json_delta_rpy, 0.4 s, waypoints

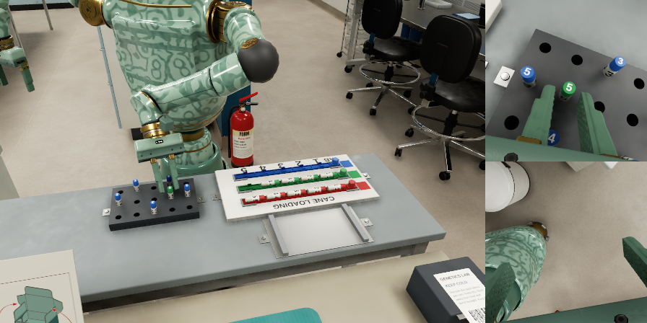R 320 -431 966, 0 0 -100, 0 -100 0, 110. L 505 254 894, 47 46 -75, 70 -72 0, 24. Base. Camera 1077 692 1457, -75 -32 -57, -39 92 0

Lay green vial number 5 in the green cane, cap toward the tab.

{"right": {"position": {"x": -0.2, "y": 0.1, "z": 0.1}}, "left": {"position": {"x": 0.4, "y": 0.2, "z": -0.1}, "rotation": {"roll": -0.1, "pitch": 0.0, "yaw": 0.0}, "grip": 0.00}, "base": {"forward": -0.1, "left": 0.0, "turn_left": 0.0}}
